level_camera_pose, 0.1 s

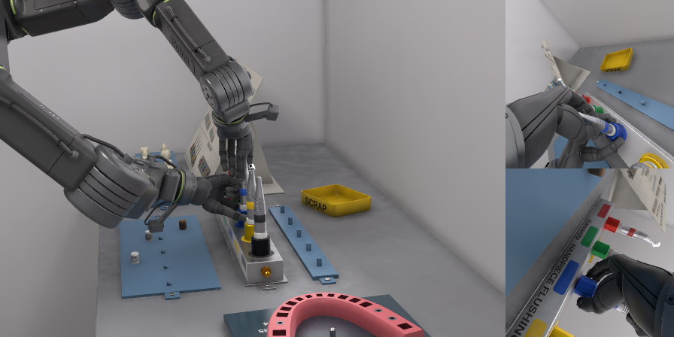R -25 458 1454, 87 41 -28, 30 0 95, 27, tips 13 20 105, 20 61 106, 5 59 106, -8 34 55, -18 33 50. L -27 380 1457, 0 100 0, -11 0 -99, 8, tips 10 -27 104, 17 -50 105, 3 -46 105, -11 -43 102, -23 -45 92. Base. Camera 514, -1 25 97, 100 3 0
R494615614587541472530500595027t500500500i500500500m500500500r500500500l500500500 L493595614500600500489500401008t500500500i500500500m500500500r500500500l500500500 B500500500

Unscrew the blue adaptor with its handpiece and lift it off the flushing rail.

R494615614588541476526500596024t500503500m501501500l500500499 L493595614500600500472500404009t500501500i500498500m500499500r500498500l500498500
